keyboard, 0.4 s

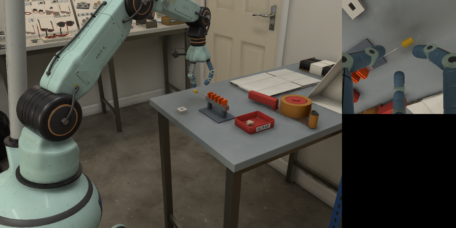R 93 428 1163, 1 100 -1, 55 1 84, 45, tips 0 -31 146, 27 15 146, -26 16 147. Camera 522, -2 44 90, 100 4 0

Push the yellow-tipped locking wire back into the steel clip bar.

> a5 f19 w7 q1 x1
